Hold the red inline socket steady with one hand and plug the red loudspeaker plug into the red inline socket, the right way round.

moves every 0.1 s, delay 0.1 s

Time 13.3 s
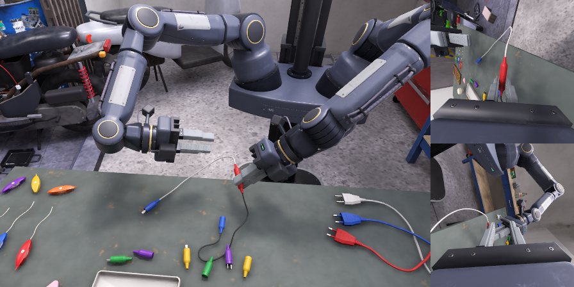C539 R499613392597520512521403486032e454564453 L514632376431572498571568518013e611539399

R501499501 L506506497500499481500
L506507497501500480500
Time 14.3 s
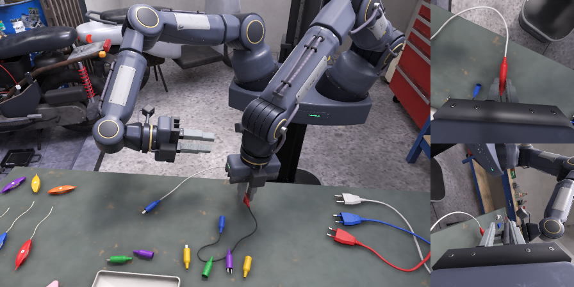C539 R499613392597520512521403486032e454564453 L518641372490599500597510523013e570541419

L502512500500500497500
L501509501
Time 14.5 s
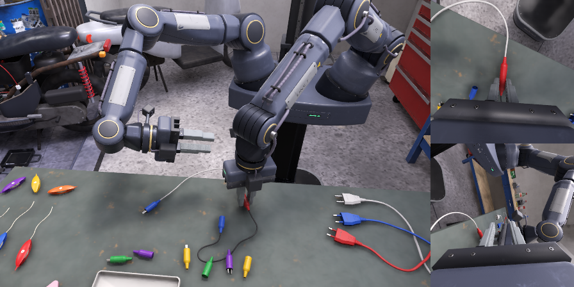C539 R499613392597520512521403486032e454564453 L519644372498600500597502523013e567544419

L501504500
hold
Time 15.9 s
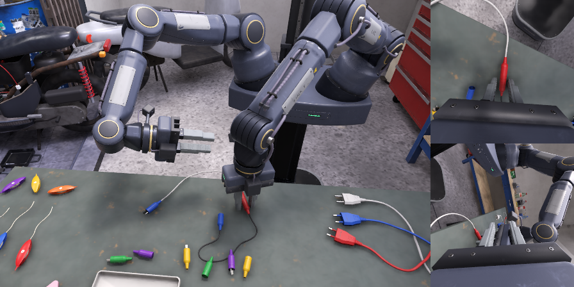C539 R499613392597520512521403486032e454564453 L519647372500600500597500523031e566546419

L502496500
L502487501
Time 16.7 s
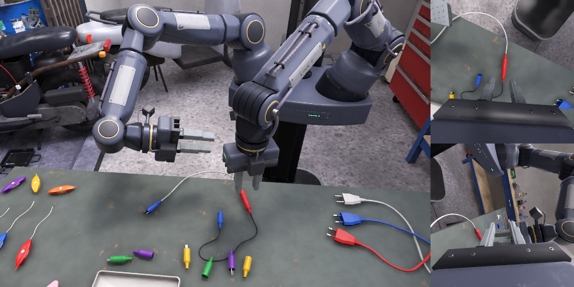C539 R499613392597520512521403486032e454564453 L519629371499600500597501523032e570537422

L501484500
L501492500
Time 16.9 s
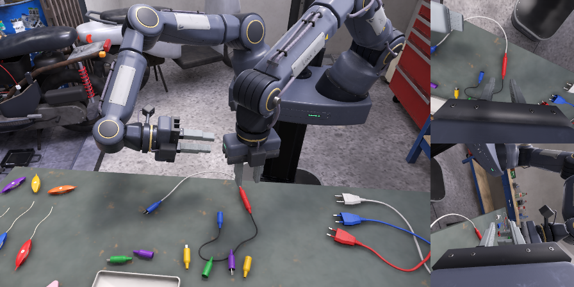C539 R499613392597520512521403486032e454564453 L519624372500600500597500523032e571535423

hold
hold
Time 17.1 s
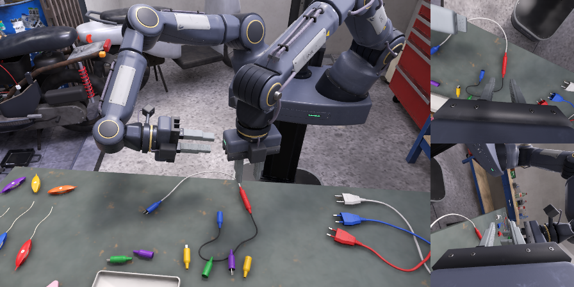C539 R499613392597520512521403486032e454564453 L519622371500600500597500523032e571535423

hold
hold
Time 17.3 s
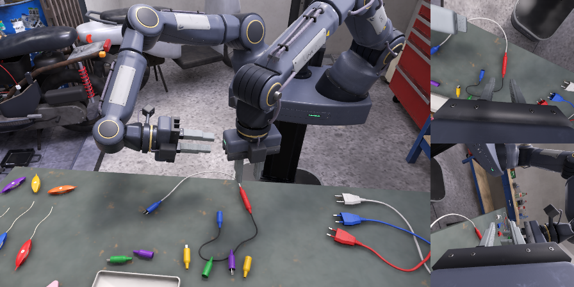C539 R499613392597520512521403486032e454564453 L519622371500600500597500523032e571535423

hold
hold
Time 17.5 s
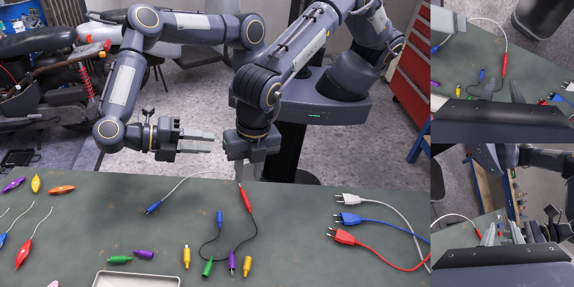C539 R499613392597520512521403486032e454564453 L519622371500600500597500523032e571535423

hold
hold
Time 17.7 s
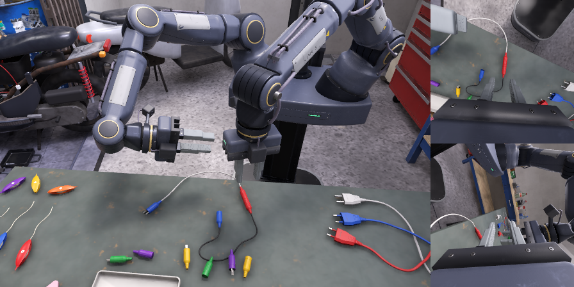C539 R499613392597520512521403486032e454564453 L519622371500600500597500523032e571535423

hold
hold
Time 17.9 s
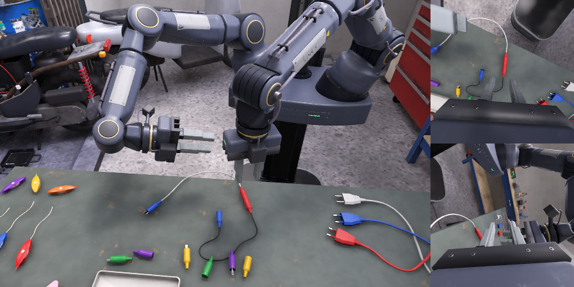C539 R499613392597520512521403486032e454564453 L519622371500600500597500523032e571535423

hold
hold
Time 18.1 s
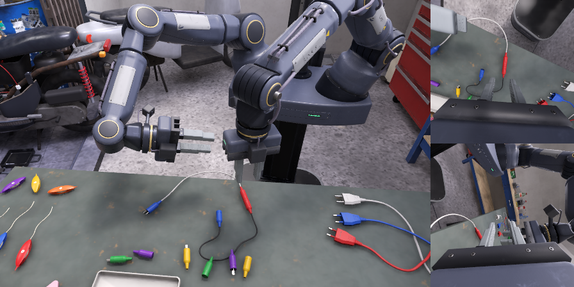C539 R499613392597520512521403486032e454564453 L519622371500600500597500523032e571535423

hold
hold
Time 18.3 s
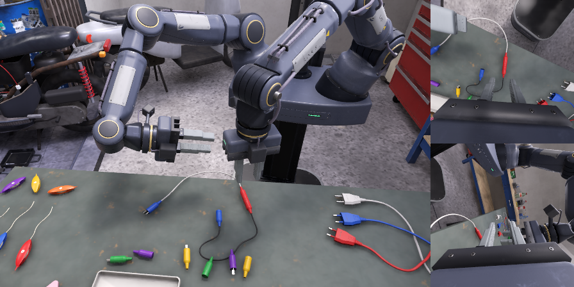C539 R499613392597520512521403486032e454564453 L519622371500600500597500523032e571535423

hold
hold
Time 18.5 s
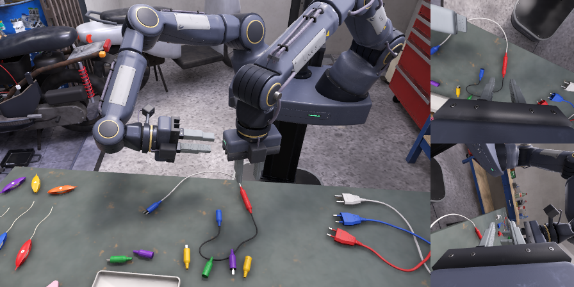C539 R499613392597520512521403486032e454564453 L519622371500600500597500523032e571535423

hold
hold
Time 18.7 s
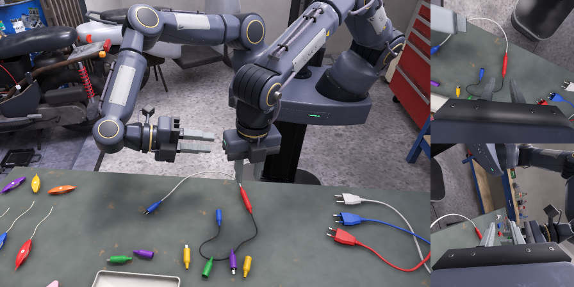C539 R499613392597520512521403486032e454564453 L519622371500600500597500523032e571535423

hold
hold
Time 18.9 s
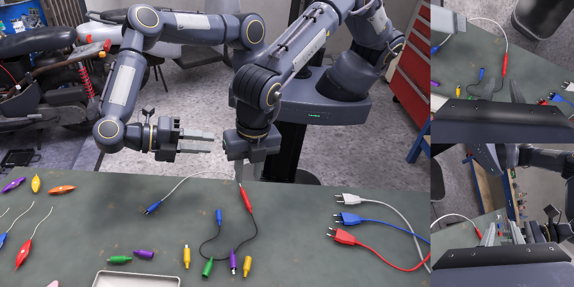C539 R499613392597520512521403486032e454564453 L519622371500600500597500523032e571535423

hold
hold
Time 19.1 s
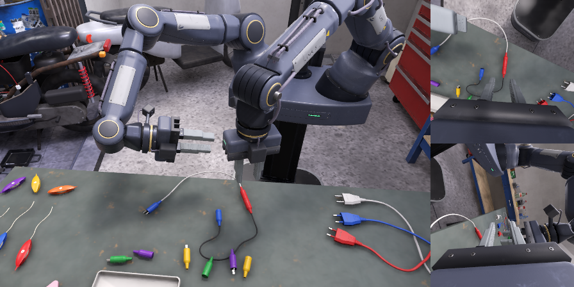C539 R499613392597520512521403486032e454564453 L519622371500600500597500523032e571535423

hold
hold
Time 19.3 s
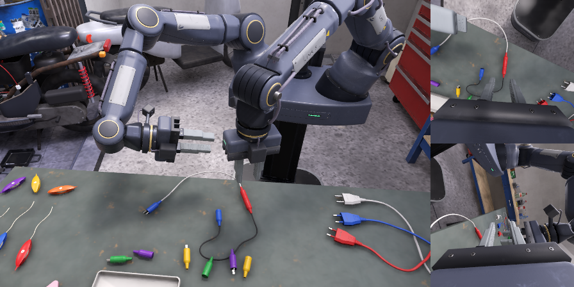C539 R499613392597520512521403486032e454564453 L519622371500600500597500523032e571535423

hold
hold
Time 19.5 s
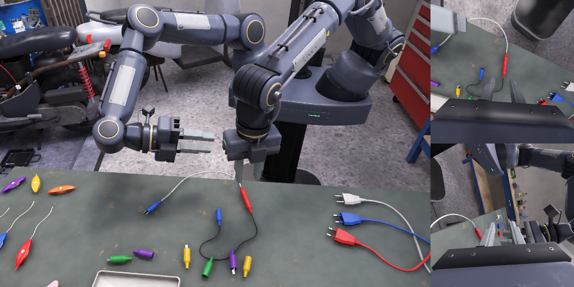C539 R499613392597520512521403486032e454564453 L519622371500600500597500523032e571535423

hold
hold
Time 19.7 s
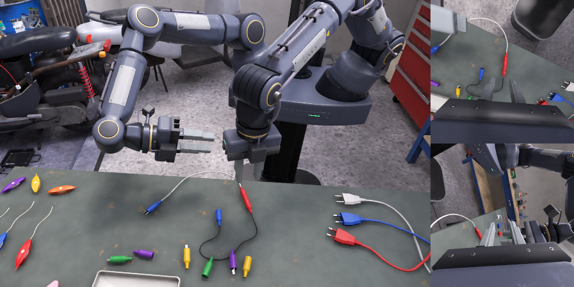C539 R499613392597520512521403486032e454564453 L519622371500600500597500523032e571535423

hold
hold
